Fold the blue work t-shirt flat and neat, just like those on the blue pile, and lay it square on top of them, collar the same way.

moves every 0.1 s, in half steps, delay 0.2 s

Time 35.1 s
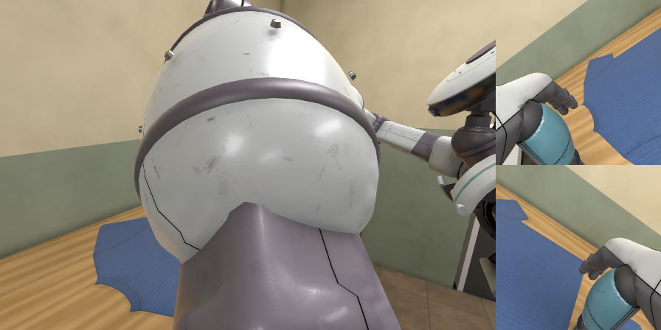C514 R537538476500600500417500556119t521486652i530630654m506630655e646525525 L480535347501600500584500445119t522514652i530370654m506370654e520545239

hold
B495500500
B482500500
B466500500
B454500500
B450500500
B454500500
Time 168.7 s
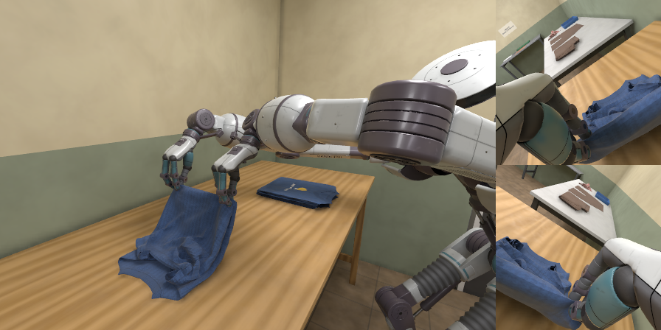C514 R444565449493599490444487418000t521547653i530566655m506563653e552546534 L487565416493599490556512582002t521462654i534443653m505438654e566506346

R492454487497500504500 L494454487498500502500
R492452489497500504500 L494452487496500501500
R494452489498500502500e496472487 L494450489495500503500
R497448491495500503500e497470493 L495448493495500503500
R499444496 L497444493495500503500
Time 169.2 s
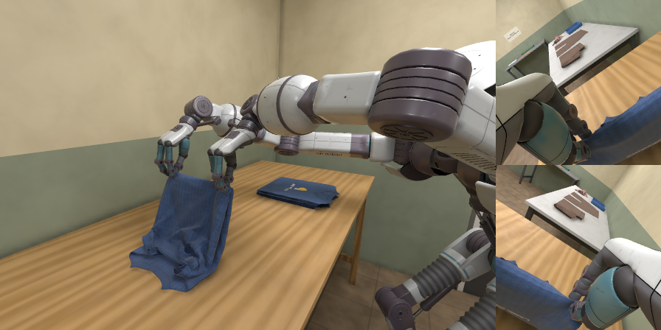C514 R442552445491599487444484418000t521547653i530566655m506563653e550541529 L485552412491599487556515581002t521462654i534443653m505438654e569496347

R498444498495502503500 L499444496495500503500
R499442496493502503500 L499444496495502503500e513468506
R500442498493502505500 L499440496493502505500e515464508
R502440500495502505500 L501440496493502505500e515466508
R502440500495502505500 L501442496493502505500
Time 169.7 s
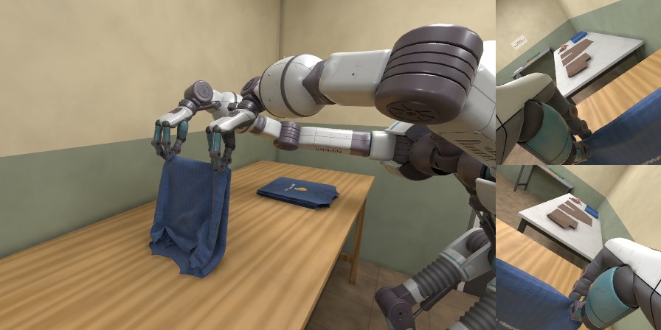C514 R441537444488598483444479420000t521547653i530566655m506563653e549534527 L484537411488598483556521580002t521462654i534443653m505438654e572488348

R504442499493502505500 L501444496493504503500
R504448501493502503500 L499446496495504503500
R506450503495504503500 L501452496495504505500
R512456504495506503500e508480515 L507454497495506505500e516472499
R519458509495508503500 L511458498495506503500e519472495
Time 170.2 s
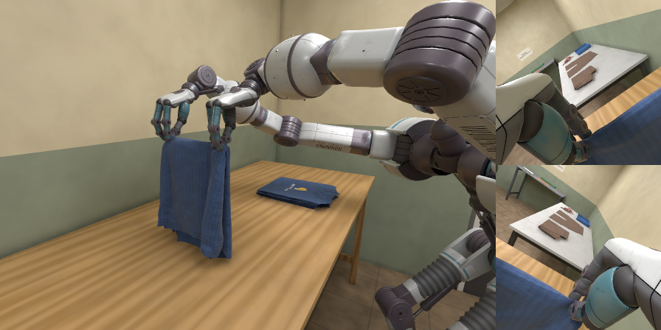C514 R442522444484596478443472423000t521547653i530566655m506563653e549528527 L484522409484596478557527577002t521462654i534443653m505438654e576481350

R528460515495508503500 L516460499495508503500
R532464515497510504500 L520464501498510502500
R534470516497510504500 L520470501498510502500e511494480
R534472514498510502500 L520472501498510502500e509498479
R532476515498510502500 L520476501498510502500
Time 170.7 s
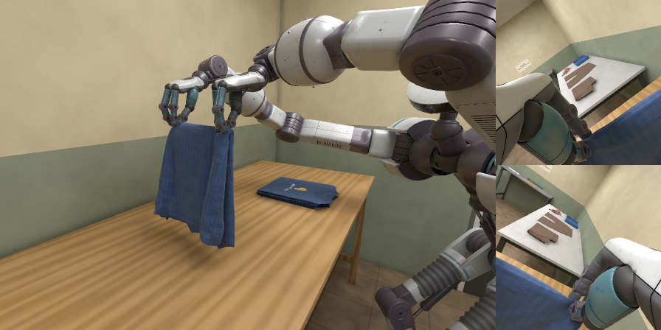C514 R448511447478595476438468428000t521547653i530566655m506563653e553525534 L488511409479595476562532572002t522462654i534443653m505438654e580475347

R532478513498508502500 L520478501498510502500
R530480515498508502500 L518482501498508502500
R524484512498506500500 L514484502500508502500
R513492506498504500500 L508492501500504500500
hold
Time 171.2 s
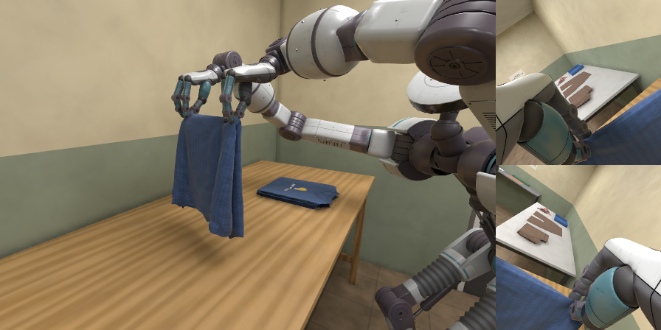C514 R456505451474594476433465435000t521547653i530566655m506563653e558524543 L493505409475594476567535565001t522462654i534443653m505438654e583473343

R498500500
L498500500
hold
hold
hold
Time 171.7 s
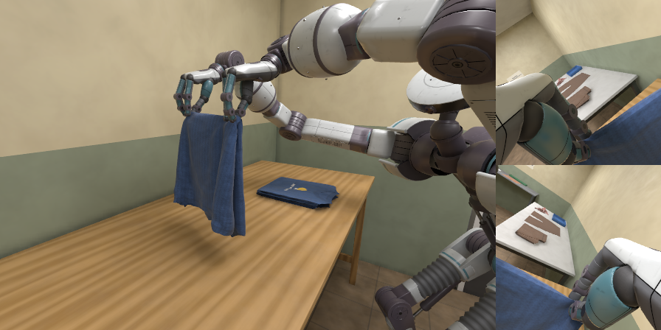C514 R457504451474594476432465436000t521547653i530566655m506563653e558524545 L493504409475594476568534565001t522462654i534443653m505438654e584473342

hold
hold
hold
hold
hold
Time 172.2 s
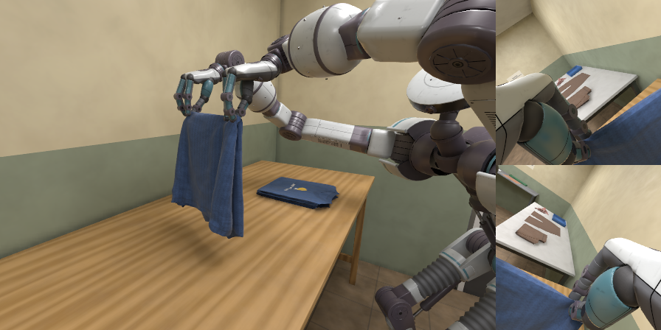C514 R457504451474594476432465436000t521547653i530566655m506563653e558524545 L493504409475594476568534565001t522462654i534443653m505438654e584472342

hold
hold
hold
hold
hold
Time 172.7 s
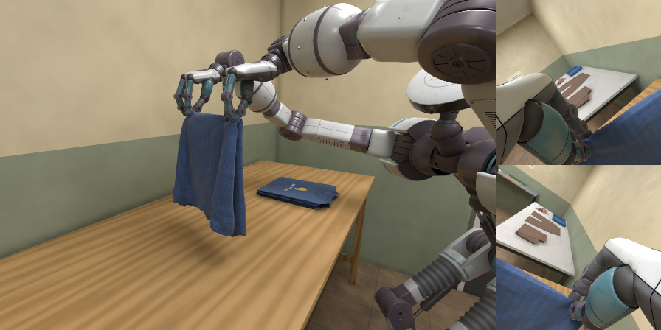C514 R457504451474594476432465436000t521547653i530566655m506563653e558524545 L493504409475594476568534565001t522462654i534443653m505438654e584472342

hold
hold
hold
hold
hold
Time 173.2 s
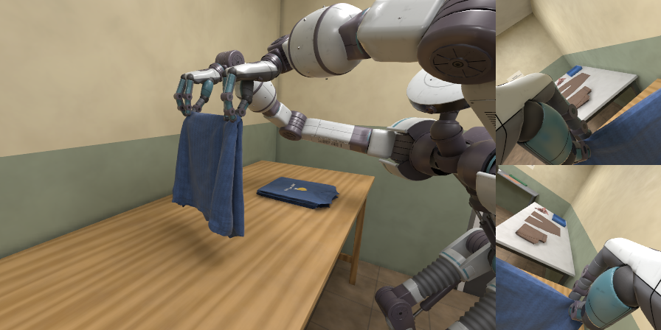C514 R457504451474594476432465436000t521547653i530566655m506563653e558524545 L493504409475594476568534565001t522462654i534443653m505438654e584472342

hold
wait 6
R510500500500502498500 L507498495500504500500
R523500498502504498500 L515498492500508500500
R531496497502506500500e511488518 L522496487500508500500
R535494495500508500500 L525494486500508500500e517494472
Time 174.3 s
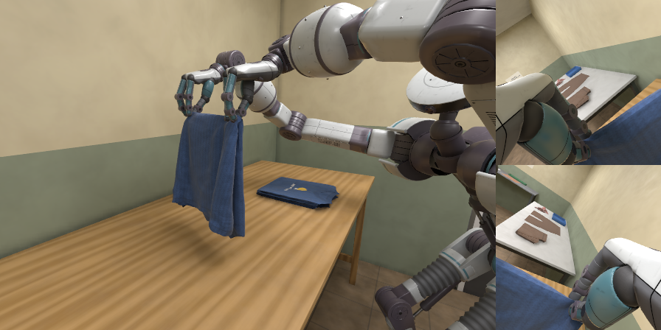C514 R459504451475594477431466436000t521547653i530566655m506563653e559524545 L494504409475594477569534564001t522462654i534443653m505438654e584473341

R539496496500510498500 L527496486500510498500e519492467
R543494497500510500500 L529494484500510498500
R547500495500510500500 L529500482500510498500
R550496494500510498500 L531496483500512500500
R556496495500512498500 L535496481500512500500
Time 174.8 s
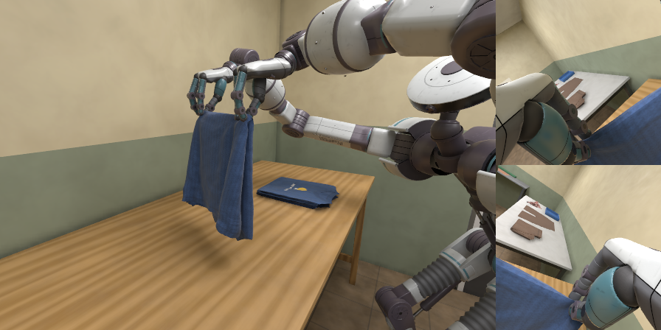C514 R469503450473594479426466442000t521547653i530566655m506563653e563521551 L501503405473594479575534557001t522462654i534443653m505438654e589472332

R560496493500512498500 L538496480502512498500
R562496494500512498500 L542496480502514498500
R562496494500512498500 L542496480500514498500e522516453
R566496492502514498500 L542496480500512498500e513528454
R568498495502514498500 L544498481500512498500e515528454
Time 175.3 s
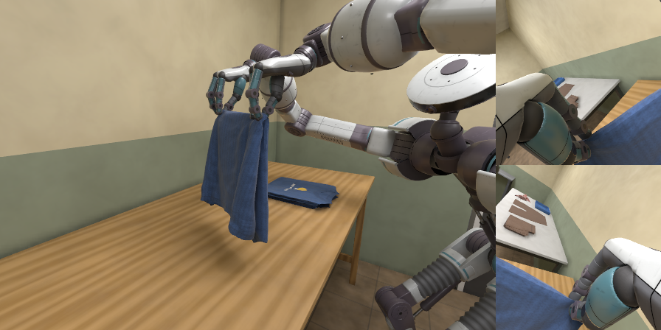C514 R485503448471594483419467451000t521547653i530566655m506563653e567520557 L511502400471594483581534548001t522462654i534443653m505438654e596474320

R568500493500514498500 L544500481500514498500e525518455
R568498493500512498500 L545498483500514498500e531510458
R570498493502512498500 L547498483500514498500e529514460
R570498493502512498500 L545500485500514498500e518528460
R568498493501512496500 L543500485501512496500e510536463
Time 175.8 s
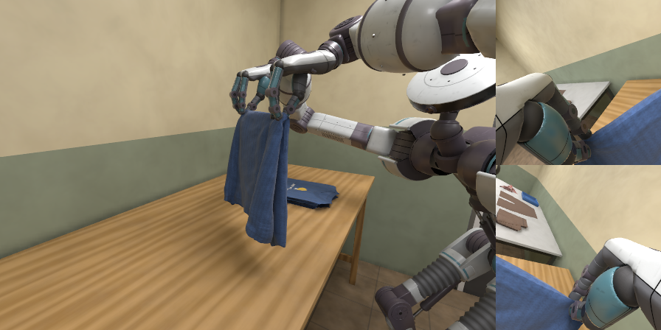C514 R503502447470594487414467462000t521547653i530566655m506563653e571517560 L523502396469594487587533537001t522462654i534443653m505439654e602479307

R566500492501512496500 L543500485501512496500e516528466
R564500494500512498500 L543500487500512498500
R564500494502512498500 L545500487500510498500
R562498494503512496500 L542498488500510498500
R558498493501510496500e502472490 L540498490500510498500
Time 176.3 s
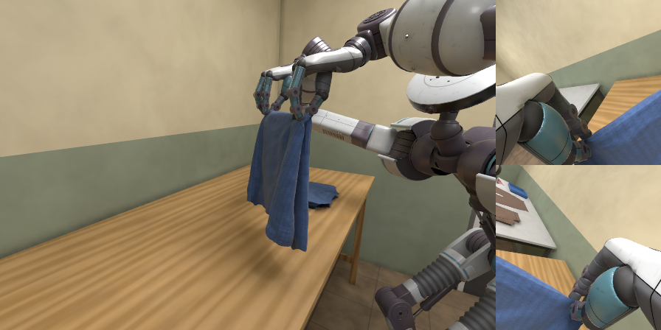C514 R522502445469595491409468473000t521547653i530566655m506563653e572512560 L535502392469595491591532527001t522462654i534443653m505439654e607486297

R554500494500508498500 L536500490501510496500
R553500496502508498500 L534500491501510496500
R547500495502508498500t503522492 L533500493500508498500
R543498495500508498500 L532500493500506498500e513514482
R539500496501506496500 L527498494500506498500e504520485
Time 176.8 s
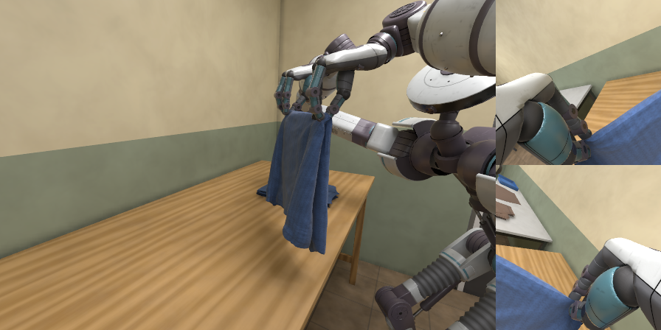C514 R537502444470595494407469481000t521547653i530566655m506563653e573505558 L546502390470595494593531518001t522462654i534443653m505439654e614489290

R535500497501506496500 L523500496500506498500e500520490
R529500498500506498500 L519500497500504498500
R525500498 L517500497500504498500
R514500498
L504500501
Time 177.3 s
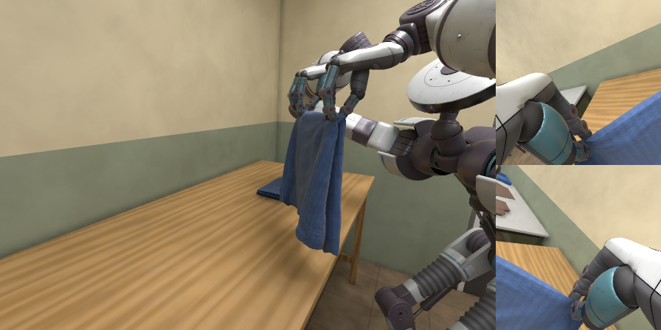C514 R547502443471596496405471486000t521548653i530566655m506563653e572501555 L553502388471596496595530514001t522462654i534443653m505439654e616493287

Li494511495
hold
Li496513494
R502498500t503522492
hold
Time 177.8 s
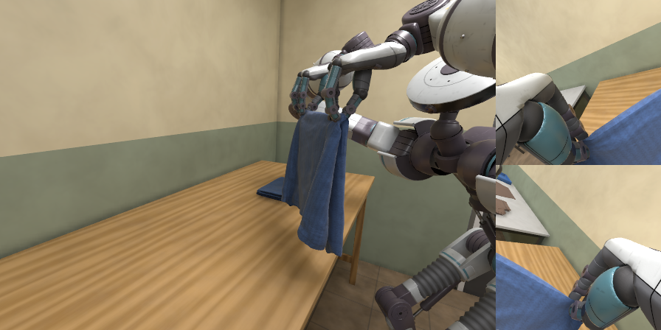C514 R548502443471596496405471486000t521548653i530566655m506563653e572500555 L553502388471596496595529513001t519462654i527441653m505439654e616494286

R502498500
hold
Li495511495
hold
hold
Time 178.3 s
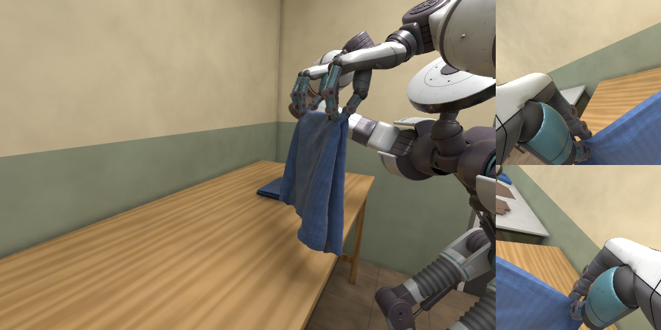C514 R548502443471596496405471486000t521548653i530566655m506563653e572500555 L553502388471596496595529513001t521462654i534444653m505439654e617494286

hold
hold
hold
hold
hold
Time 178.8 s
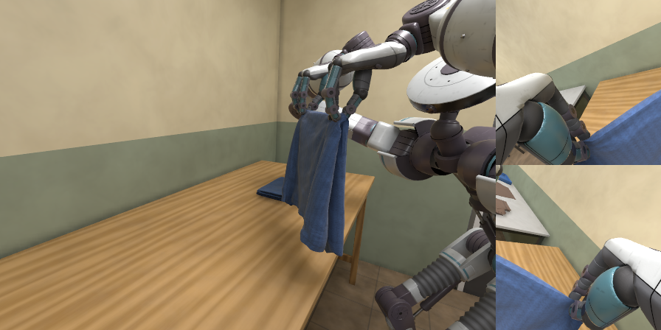C514 R548502443471596496405471486000t521548653i530566655m506563653e572500555 L554502388471596496595529513001t521462654i531443653m505439654e616494286

hold
hold
hold
hold
hold
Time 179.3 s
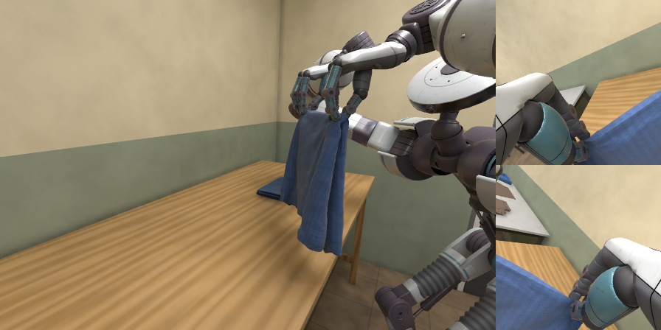C514 R548502443471596496405471486000t521548653i530566655m506563653e572500555 L554502388471596496595529513001t521462654i531443653m505439654e616494286

hold
hold
hold
hold
hold
hold
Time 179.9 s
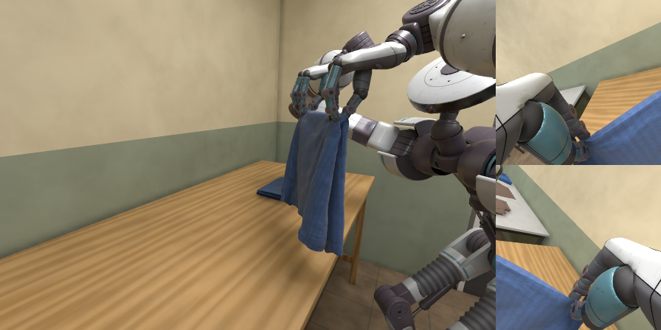C514 R548502443471596496405471486000t521548653i530566655m506563653e572500555 L554502388471596496595529513001t521462654i531443653m505439654e616494286

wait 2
B498500495
B494499486
B489499474
B485499462
B481499452
B477499443
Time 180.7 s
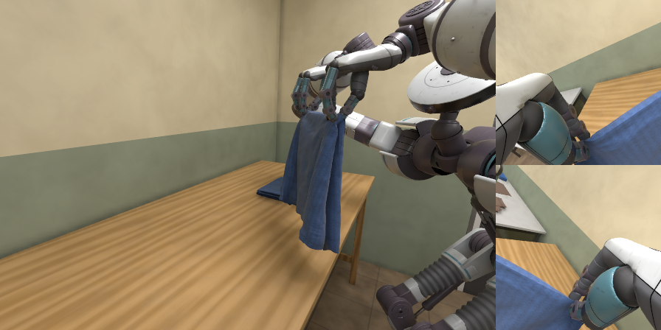C514 R550502449471596497405471490000t521548653i530566655m506563653e579500560 L553503394471596497595529509001t521462654i531442653m505439654e613494290

B473499436
B471499430
B470499425
Lm501507497 B469499423
B469500423
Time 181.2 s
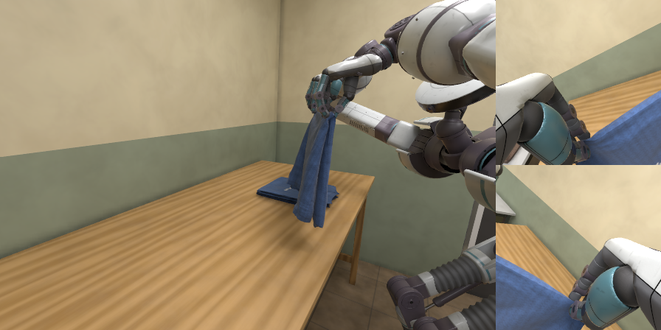C514 R570502482471596503405471511000t521548653i530566655m506563653e623500584 L561502428471596504595529488001t521462654i531442653m505439654e595494313

B470500425
B471499429
B473499434
B476499441
L498500498 B480499449
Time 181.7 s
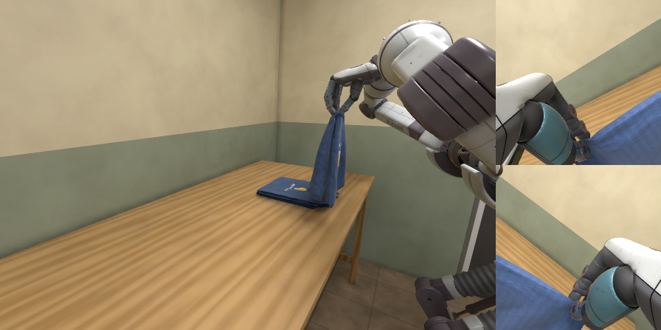C514 R605502517473596511412471538000t521548653i530566655m506563653e684500599 L581502467473596512588529461001t521462654i531442653m505440654e581493348

B484499460
B488499471
R496500499500502498500 B493499482
hold
hold
